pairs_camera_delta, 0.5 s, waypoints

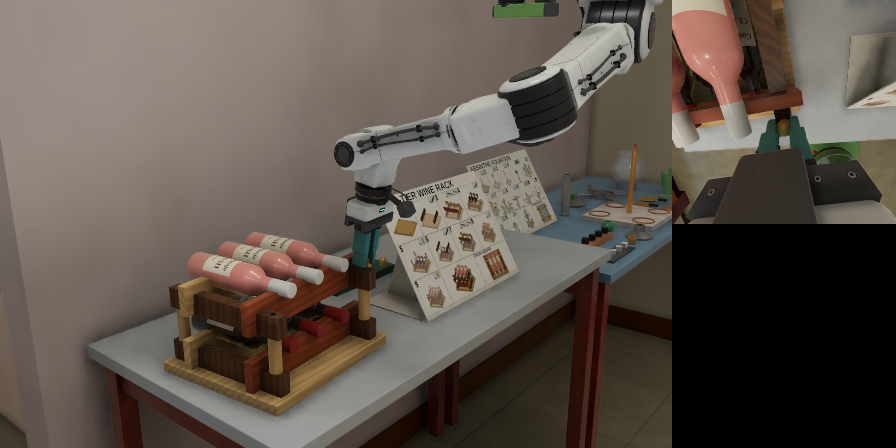R 54 66 1336, -11 93 36, 60 -23 77, 19. Base. Camera 619, -3 -96 -27

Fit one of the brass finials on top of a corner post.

position x=+0 y=+14 z=+4 grip=-19 | base forward=+0 left=+0 turn_left=+0.0
